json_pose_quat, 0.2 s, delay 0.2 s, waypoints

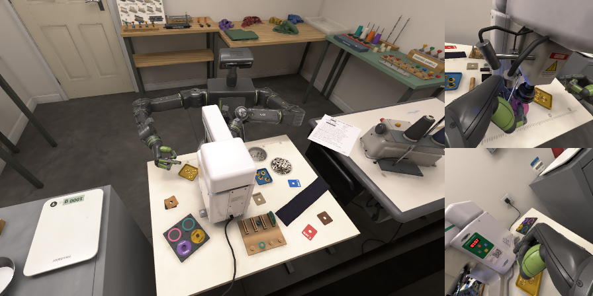R 584 -290 855, 35 92 -18, 94 -35 0, 0, tips 21 44 80, 17 48 125, 6 44 74, -10 40 66, -22 39 60. L 510 -141 825, 17 -76 -63, -98 -20 -2, 7, tips 17 -30 107, 18 -61 108, 7 -44 70, -10 -41 62, -22 -39 57. Base. Camera 1119 -181 1515, -67 9 -73, 9 100 4
{"right": {"position": [0.584, -0.290, 0.855], "rotation": [0.366, -0.632, -0.435, -0.526], "gripper": 0.000, "thumb": [0.021, 0.044, 0.080], "index": [0.017, 0.048, 0.125], "middle": [0.006, 0.044, 0.074], "ring": [-0.010, 0.040, 0.066], "little": [-0.022, 0.039, 0.060]}, "left": {"position": [0.510, -0.141, 0.825], "rotation": [0.265, 0.698, -0.574, 0.337], "gripper": 0.007, "thumb": [0.017, -0.030, 0.107], "index": [0.018, -0.061, 0.108], "middle": [0.007, -0.044, 0.070], "ring": [-0.010, -0.041, 0.062], "little": [-0.022, -0.039, 0.057]}, "base": [0.000, 0.000, 0.000]}

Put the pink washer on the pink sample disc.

{"right": {"position": [0.583, -0.290, 0.857], "rotation": [0.365, -0.633, -0.437, -0.525], "middle": [0.006, 0.043, 0.075]}, "left": {"position": [0.510, -0.143, 0.822], "rotation": [0.266, 0.701, -0.570, 0.336], "gripper": 0.006, "thumb": [0.017, -0.031, 0.106], "index": [0.018, -0.060, 0.108], "ring": [-0.010, -0.040, 0.064], "little": [-0.021, -0.039, 0.057]}}
